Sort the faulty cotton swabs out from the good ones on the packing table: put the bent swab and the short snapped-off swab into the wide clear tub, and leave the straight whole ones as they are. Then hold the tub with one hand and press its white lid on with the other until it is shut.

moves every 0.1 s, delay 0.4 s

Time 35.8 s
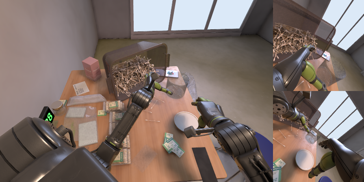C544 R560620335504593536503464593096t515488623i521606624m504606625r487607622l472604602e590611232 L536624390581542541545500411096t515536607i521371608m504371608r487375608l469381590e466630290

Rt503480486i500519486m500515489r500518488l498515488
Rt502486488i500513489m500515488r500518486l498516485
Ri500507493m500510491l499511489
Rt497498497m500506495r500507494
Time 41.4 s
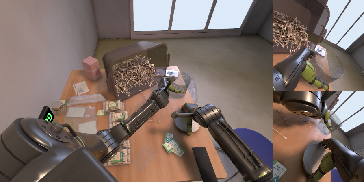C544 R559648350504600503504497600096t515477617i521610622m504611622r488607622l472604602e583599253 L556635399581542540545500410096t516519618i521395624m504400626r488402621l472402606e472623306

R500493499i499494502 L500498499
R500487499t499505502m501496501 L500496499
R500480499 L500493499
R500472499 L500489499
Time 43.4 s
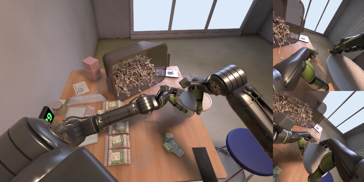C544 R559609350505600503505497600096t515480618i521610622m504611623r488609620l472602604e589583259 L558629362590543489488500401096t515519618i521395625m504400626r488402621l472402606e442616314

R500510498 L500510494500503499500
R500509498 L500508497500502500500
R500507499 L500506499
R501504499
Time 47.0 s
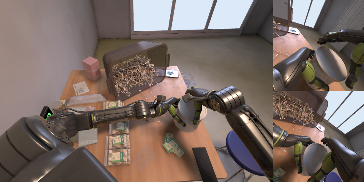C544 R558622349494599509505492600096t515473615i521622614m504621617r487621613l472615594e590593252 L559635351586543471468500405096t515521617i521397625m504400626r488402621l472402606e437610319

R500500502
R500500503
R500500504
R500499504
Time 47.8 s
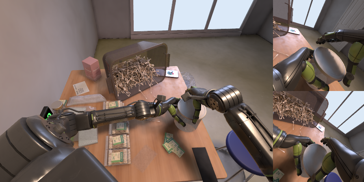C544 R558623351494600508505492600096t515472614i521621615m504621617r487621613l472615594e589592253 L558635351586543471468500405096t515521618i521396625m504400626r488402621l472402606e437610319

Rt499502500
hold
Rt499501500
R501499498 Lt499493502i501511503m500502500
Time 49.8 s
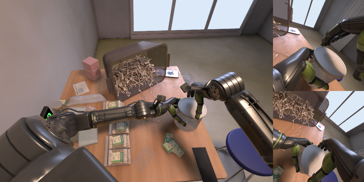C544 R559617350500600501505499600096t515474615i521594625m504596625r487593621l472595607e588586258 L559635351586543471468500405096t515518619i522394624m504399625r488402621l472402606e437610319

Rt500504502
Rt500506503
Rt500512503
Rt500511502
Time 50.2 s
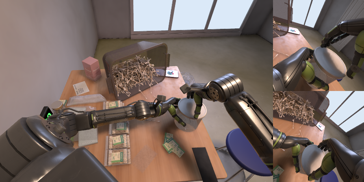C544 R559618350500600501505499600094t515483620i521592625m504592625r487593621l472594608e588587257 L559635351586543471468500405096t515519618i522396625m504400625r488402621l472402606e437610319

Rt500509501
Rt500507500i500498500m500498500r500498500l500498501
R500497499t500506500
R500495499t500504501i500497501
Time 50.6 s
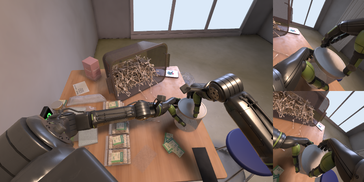C544 R559618350500600501505499600084t515493624i521592625m504592625r487593621l472594608e588587257 L559635351586543471468500405096t515520618i522396625m504400625r488402621l472402606e437610319

R500495499t500509501i500495501m500497500 Lt501492503i499510502
Rt500501500i500501500m500499500
Ri500502499
Rm500501500
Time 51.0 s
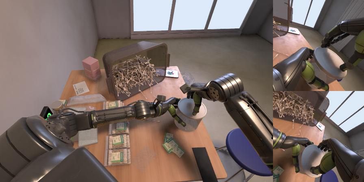C544 R559617350500600501505499600074t515502624i521590625m504591625r487591621l472592608e588587257 L559635351586543471468500405096t515520618i522396625m504400625r488402621l472402606e437610319

hold
hold
R500500499 Lt502489504i499507502m500499500
R500502499
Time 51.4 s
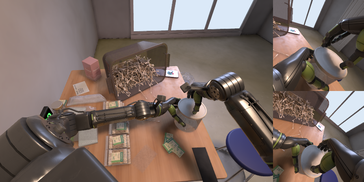C544 R559617350500600501505499600071t515504625i521590625m504589625r487591621l472592608e588586258 L559635351586543471468500405096t515521617i522397625m504401625r488402621l472402606e437610319

R500503499
R501503499 Li499509502m500501500
R501503499
R501504498
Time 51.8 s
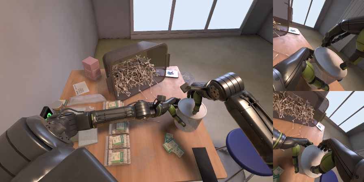C544 R559617351500600501505499600072t515503624i521590625m504590625r487591621l472592608e588586258 L559635351586543471468500405096t515520618i521397625m504400626r488402621l472402606e437610319

R500499498
Rt499502500
Lt500493503
Rt500501500
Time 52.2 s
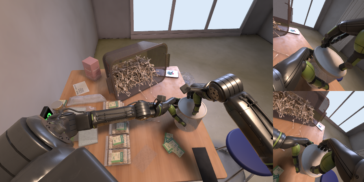C544 R559618351500600501505499600073t515502624i521590625m504590625r487591621l472592608e588587257 L559635351586543471468500405096t516518619i521395624m504400625r488402621l472402606e437610319

hold
hold
hold
R500500498
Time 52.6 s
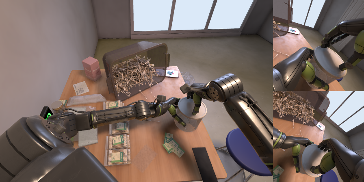C544 R559618350500600500505500600072t515503624i521590625m504590625r487591621l472592608e588587257 L559635351586543471468500405096t515520618i521396625m504400625r488402621l472402606e437610319

R500500497
hold
hold
hold
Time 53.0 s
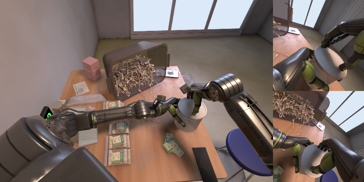C544 R559618350500600500505500600072t515503624i521590625m504590625r487591621l472592608e588587257 L559635351586543471468500405096t515522618i521397625m504401625r488402621l472402606e437610319

R500500498
R500500497
R500500496
hold
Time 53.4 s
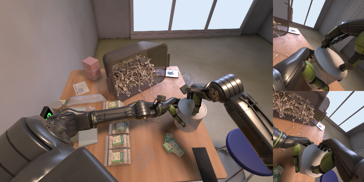C544 R559618350500600500505500600071t515504624i521590625m504590625r487591621l472592608e588587257 L559635351586543471468500405096t515522618i521397625m504401625r488402621l472402606e437610319

hold
R500499499
Rt500499500
hold
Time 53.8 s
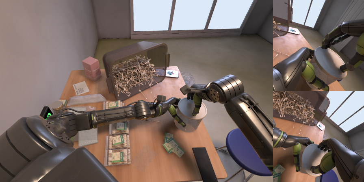C544 R559618349500600500505500600071t515504624i521590625m504590625r487591621l472592608e588588257 L559635351586543471468500405096t515522618i521397625m504401625r488402621l472402606e437610319

R500499499
R500501499 L500499499
R500503499
R500504499
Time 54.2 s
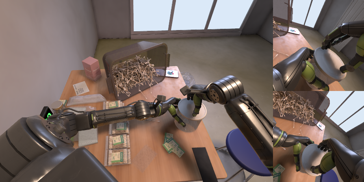C544 R559618349500600501505500600071t515504624i521590625m504590625r487591621l472592608e588588256 L559635351586543471468500405096t515522618i521397625m504401625r488402621l472402606e437610319

R500505498
R500507498t500501500
R501509498
R501511498 Lt501488504i500507502
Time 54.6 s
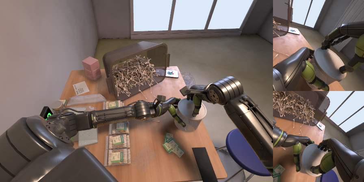C544 R559619349500600501505499600072t515503624i521590625m504590625r487591621l472592608e588588256 L558635351586543471468500405096t515522618i521397625m504401625r488402621l472402606e437610319

R501513498
R501515498m500502501
R501517497t500503501
R501519497t501504501m500503502
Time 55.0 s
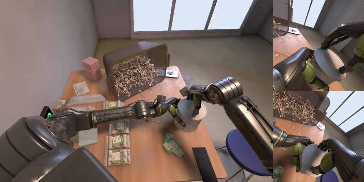C544 R559619350500600502505498600072t515502624i521590625m504589625r487591621l472592608e588589256 L559635351586543471468500405096t515522618i521397625m504401625r488402621l472402606e437610320

R501521497m500504502
R501524497t501505501i500500501
R501500500500500500500t501506501m500505502 L501500500
Rm501506502
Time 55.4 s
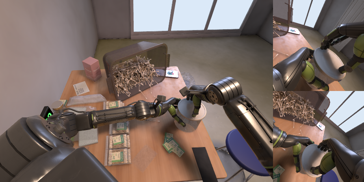C544 R559620350500600502505498600073t514501624i521590625m504588624r487591621l472592608e588589257 L559635351586543471468500405096t515521618i520397625m504401625r488402621l472402606e437610320

Rt501503500
Rt500499500m501500500
Rm500499500
Ri500500499m500499499
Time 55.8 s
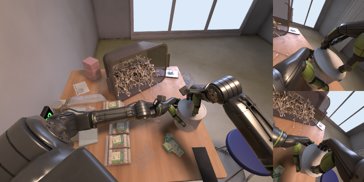C544 R559619351500600501505499600071t515505625i521590626m504591626r487591621l472592608e588588258 L559636351586542471468500405096t515521618i521397625m504401625r488402621l472402606e437610320

R500500499t500502500i500501500m500500499
R500497498t500507500i500498500m500499500
R500491498t500498500i501500500m500499500
R501481499i500500499
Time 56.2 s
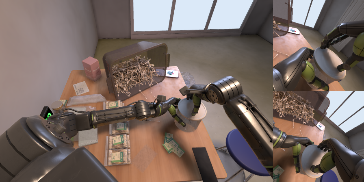C544 R559619350500600502505498600071t515505625i521590626m504592626r487591621l472592608e588588257 L559635351586543471468500405096t515521618i521397625m504401625r488402621l472402606e437610319

R501474498i500501500 L500497499
R502471496502500500500 L500494499
R505471492504500499500t500490499i500510500m500510500r500509500l500508496 L500490500
R509473485506500499500t500480496i500520496m500522497r500518498l500516492 L500487502500499500500
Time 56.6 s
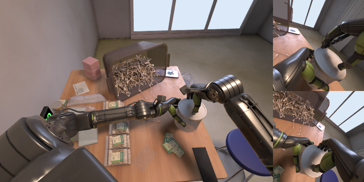C544 R559617350500600501505499600068t515507625i521589626m504590625r487591621l472592608e588588257 L559636351586543471468500405096t515521618i521397625m504401625r488402621l472402606e437610319

R512477479509500498500t500480494i500522493m500521495r500519496l500519488 L500486506500496500500
R516481474512500498500t500485494m500514495r500515495 L499488513500493500500
R517483473512500498500i500506497r500508497 L498491521500489500500
R516486475511500498500l499504497 L497494530501485500500
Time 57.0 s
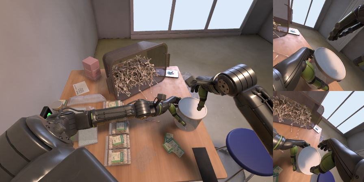C544 R560605348501600506505494600084t515498624i521597626m504597625r487597621l472595607e590584257 L559633351586543471468500405096t514521618i521397625m504401625r488402621l472402606e437609320

R512489480509500498500e516505476 L496497535501482500500i500506502
R509493486506500498500l499503497 L496499538500481500500
R505495492503500499500 L496499538500481499500
R502497496 L497499539500480499500
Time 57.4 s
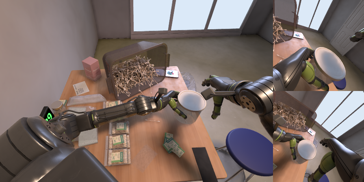C544 R566598339503598520505480598096t515480618i521614619m504615620r487615617l473609599e599588246 L558629357588543480478499403096t514521618i521397625m504401625r488402621l472402606e438611318

L497499538500480500500e534511490
R500499499500500500500 L497499538500481500500
L497499536500482500500
L498503530500484500500
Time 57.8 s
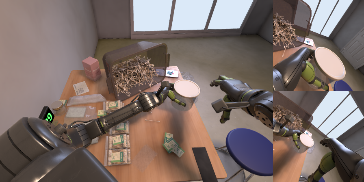C544 R570595334505595530504470595096t515479618i521615619m504615620r487616617l472610598e604589239 L557629374590542503504500400096t514520618i521396625m504400625r488402621l472402606e448619312

L498505523501487500500t502489504
L499507515501491500500
L500507509500495500500
L500506503
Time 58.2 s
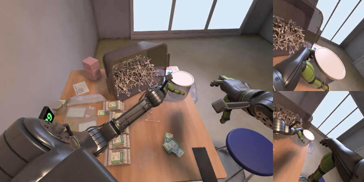C544 R570595334505595530504470595096t515479618i521615619m504615620r487616617l472610598e604589238 L555629393585543530534499406096t514520618i521396625m504400625r488402621l472402606e462622309

L500503500
hold
L500499499
hold
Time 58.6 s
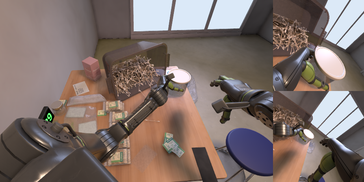C544 R570595334505595530504470595096t515479618i521615619m504615620r487616617l472610598e604589238 L555633400581543540544499410096t515519618i521396625m504400625r488402621l472402606e471623307

hold
L500499499
L500501499
L500504499
L500505499
L499505499
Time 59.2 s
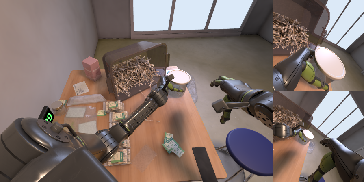C544 R570595334505595530504470595096t515479618i521615619m504615620r487616617l472610598e604589238 L555634400581543540544499410096t515519618i521396625m504400625r488402621l472402606e472623306

L499505499
L500498499
hold
hold
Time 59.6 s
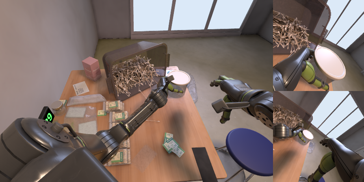C544 R570595334505595530504470595096t515479618i521615619m504615620r487616617l472610598e604589238 L555636400581542540544499410096t516519618i522396625m504400625r488402621l472402606e472623306

hold
hold
hold
Lt502495502i499505501
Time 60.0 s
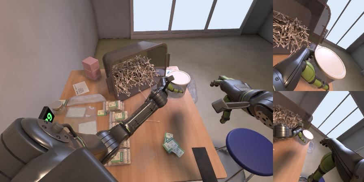C544 R570595334505595530504470595096t515479618i521615619m504615620r487616617l472610598e604589238 L555636400581543540544499410096t516519618i522396625m504400625r488402621l472402606e472623306

Lt500499501i500501500m500501500
Lt500502499i500498499m500498500r500498500l500499499
Lt500504497i500495498m500496500r500496500l500497499
Lt500507495i500491495m500491498r500491500l500493496
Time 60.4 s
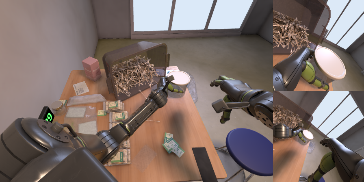C544 R570595334505595530504470595096t515479618i521615619m504615620r487616617l472610598e604589238 L555636400581543540544499410096t516519618i522396625m504400625r488402621l472402606e472623306

Lt499510492i500481487m500474485r500474487l499479485
Lt499510493i500484489
Lt500507494i500487490m500486489
Lt500504497r500493495l499494493
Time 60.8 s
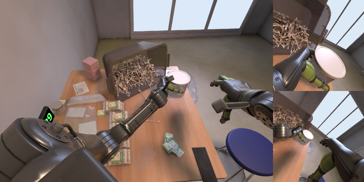C544 R570595334505595530504470595096t515479618i521615619m504615620r487616617l472610598e604589238 L555636400581543540544499410096t516523616i522393623m504396625r488399621l472400605e472623306

Lt500501500l499495495
Lt500499501r500498498
hold
hold
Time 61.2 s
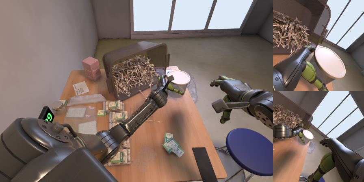C544 R570595334505595530504470595096t515479618i521615619m504615620r487616617l472610598e604589238 L555636400581543540544499410096t515534609i522375611m504373611r488375609l471381591e472623306

hold
hold
hold
L497497498
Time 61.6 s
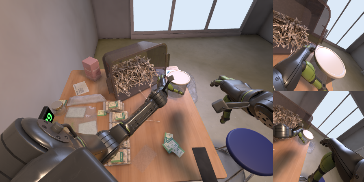C544 R570595334505595530504470595096t515479618i521615619m504615620r487616617l472610598e604589238 L555636400581543540544499410096t515534608i522372609m504372610r488371606l470377585e472623306

L494495496
L489492494
L484488492
L479485489
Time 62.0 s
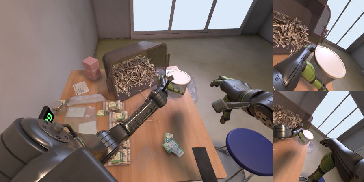C544 R570595334505595530504470595096t515479618i521615619m504615620r487616617l472610598e604589238 L555636400581543540544499410096t516534608i522372609m504372610r488371606l470377585e472623306

L476482487
L475482486e472501496
L475482486e472500497
L479484488e476500497
